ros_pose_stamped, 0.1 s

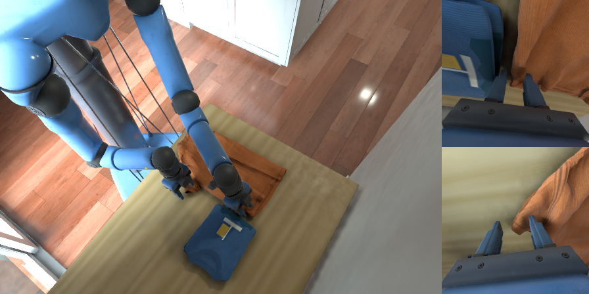R 397 -159 31, 19 -2 -98, 7 100 -1, 52. L 628 -117 30, 34 -3 -94, 8 100 0, 33. Base. Camera 757 -416 1135, -26 38 -89, 87 49 -5
right_pose: {position: {x: 0.3966, y: -0.1588, z: 0.0313}, orientation: {x: 0.034, y: 0.995, z: -0.006, w: 0.095}}
right_gripper: {position: 0.0523}
left_pose: {position: {x: 0.6276, y: -0.1174, z: 0.0303}, orientation: {x: 0.038, y: 0.984, z: -0.008, w: 0.173}}
left_gripper: {position: 0.0335}
base: {forward: 0.0000, left: 0.0000, turn_left: 0.000}

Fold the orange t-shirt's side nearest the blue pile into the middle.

right_pose: {position: {x: 0.3971, y: -0.1590, z: 0.0226}, orientation: {x: 0.034, y: 0.996, z: -0.004, w: 0.088}}
left_pose: {position: {x: 0.6279, y: -0.1175, z: 0.0202}, orientation: {x: 0.037, y: 0.984, z: -0.009, w: 0.173}}
base: {forward: 0.0001, left: 0.0000, turn_left: 0.000}
